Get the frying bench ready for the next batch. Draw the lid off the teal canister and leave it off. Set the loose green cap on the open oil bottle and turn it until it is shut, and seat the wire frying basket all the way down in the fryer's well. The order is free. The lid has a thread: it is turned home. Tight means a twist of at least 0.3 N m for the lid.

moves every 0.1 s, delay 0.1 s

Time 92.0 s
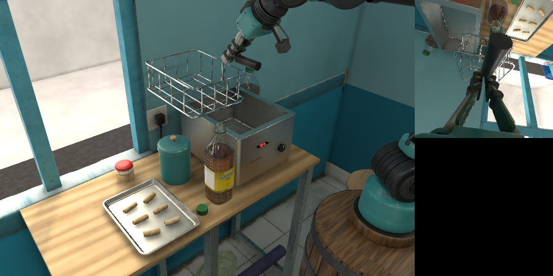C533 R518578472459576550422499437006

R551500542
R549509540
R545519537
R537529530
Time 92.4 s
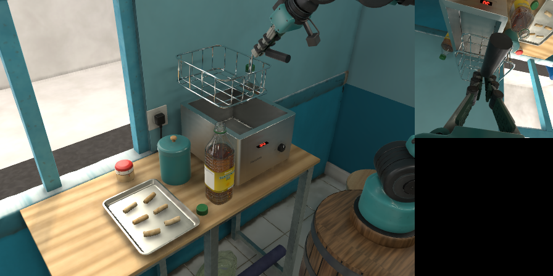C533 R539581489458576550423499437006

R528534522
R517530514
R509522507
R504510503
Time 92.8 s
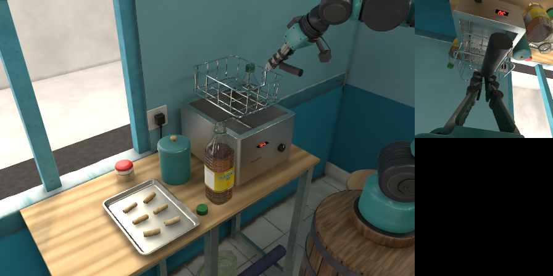C533 R549594498459576551422500437006

R502502501
hold
R500498499
hold
hold
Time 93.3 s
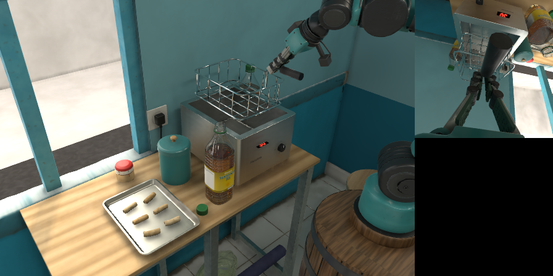C533 R550596498460576551422500438006

R499498499
hold
hold
R500498499
hold
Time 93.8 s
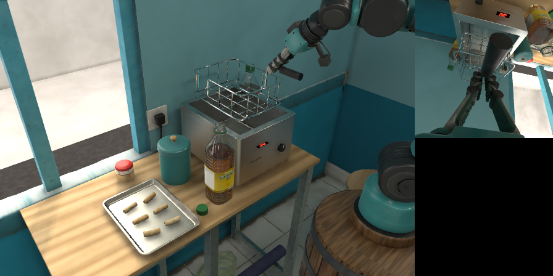C533 R550596498459576551422500438006

hold
R501510501501500500500
R501522501500501500500
R501536501
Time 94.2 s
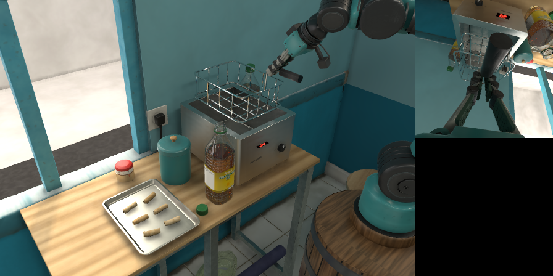C533 R550600498460577550422500438006

R501545500
R501550499
R500550499
R500548499
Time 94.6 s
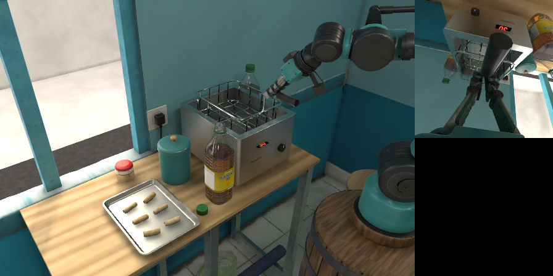C533 R550620499460577550421500438006

R501543499
R501533499
R501521499
R500509499
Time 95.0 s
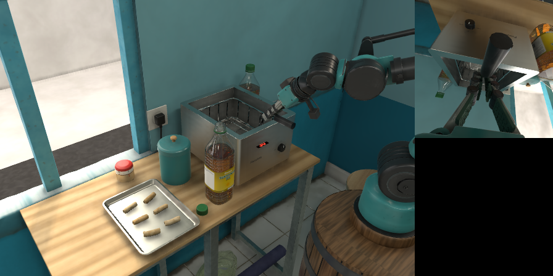C533 R550637499461577550421500438006

hold
hold
R500501500499500499534
R500500500
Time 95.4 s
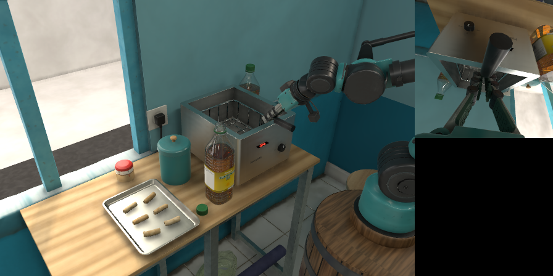C533 R550639499460577550421500438006

hold
hold
hold
hold
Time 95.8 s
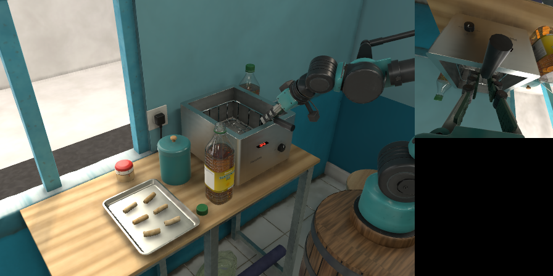C533 R550639499461578550421500438024

hold
hold
R501489498
R501477496500501500500
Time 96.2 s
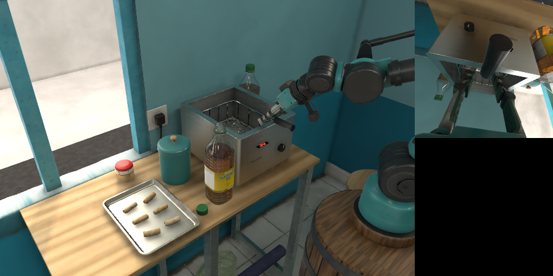C533 R550639499461578550421500438040

R497463489499505499500
R489456482497511498505
R474459472493519496500
R462467465490526495507
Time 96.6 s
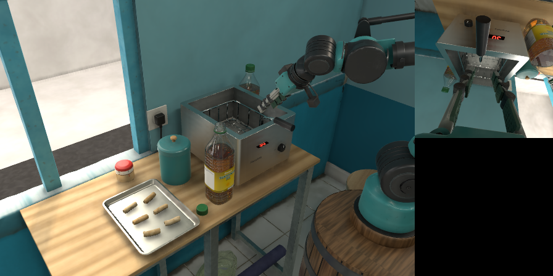C533 R547623493468580551415500448040

R455475460489529495500
R453481458488530496500
R451489456488530498500
R450495456488529499500
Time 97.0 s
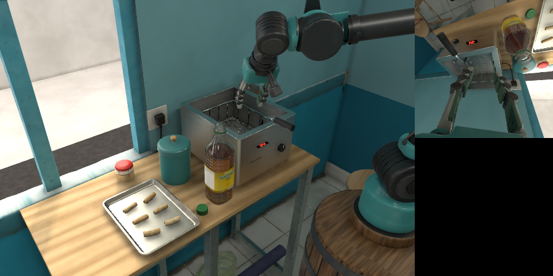C533 R529613476494589545401500487047

R450499455488528501500
R451502456488527502500
R452509456488527503500
R453519460489527504500
